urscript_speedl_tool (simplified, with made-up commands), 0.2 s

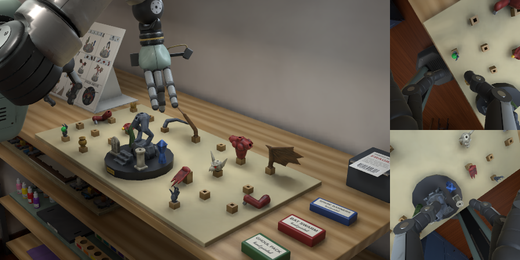R -88 447 1236, 11 98 -19, 20 -21 -96, 48, tips 0 -33 145, 23 101 131, 0 32 147, -23 102 130. L -378 497 1406, 0 100 0, 98 0 20, 31, tips 0 25 145, 23 -103 129, 0 -24 147, -23 -103 129. Base. Camera 638, 0 39 92, 100 0 0

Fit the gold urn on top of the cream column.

right: speedl(in_tool([0.098, 0.086, 0.068, 0.07, -0.40, -0.60]), a=5)
right: rq_move(186)
right: set_thumb([0.000, 0.036, -0.010])
right: set_index([0.000, -0.006, 0.003])
right: set_middle([0.000, -0.055, -0.016])
right: set_ring([0.000, -0.010, 0.005])
left: speedl(in_tool([0.001, -0.001, 0.000, 0.00, 0.00, 0.00]), a=5)
left: rq_move(191)
left: set_thumb([0.000, 0.000, 0.000])
left: set_index([0.000, 0.000, 0.000])
left: set_middle([0.000, 0.000, 0.000])
left: set_ring([0.000, 0.000, 0.000])
set_base([0.000, 0.000, 0.00])
